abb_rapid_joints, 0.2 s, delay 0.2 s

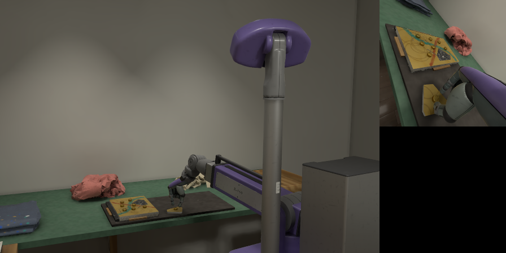R joints -8 99 31 11 -64 -19, 644 126 49, -1 -1 -100, 91 42 -1, 8, tips 15 28 122, 15 66 123, 6 37 87, -9 32 79, -18 32 71. Torso joints 495. Base. Camera -836 872 601, 87 -48 -12, -48 -88 0
MoveAbsJ [-7.6,98.6,30.8,11.1,-63.9,-19.0], vmax, fine, tool0;
g_MoveTo 7.9;
Set_thumb [15.0,28.3,121.6];
Set_index [15.5,65.9,122.6];
Set_middle [6.3,36.7,87.0];
Set_ring [-8.6,31.6,78.7];
Set_little [-18.3,31.8,70.5];
Set_torso [495.4];
Set_base [0.0,0.0,0.0];

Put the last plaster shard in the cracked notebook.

MoveAbsJ [-7.5,97.0,30.2,11.4,-62.8,-19.3], vmax, fine, tool0;
g_MoveTo 6.4;
Set_thumb [15.0,31.3,121.7];
Set_index [15.6,66.0,122.6];
Set_middle [6.3,36.8,87.2];
Set_ring [-8.6,31.8,77.7];
Set_little [-17.8,32.2,70.1];
Set_base [-0.2,0.0,0.0];
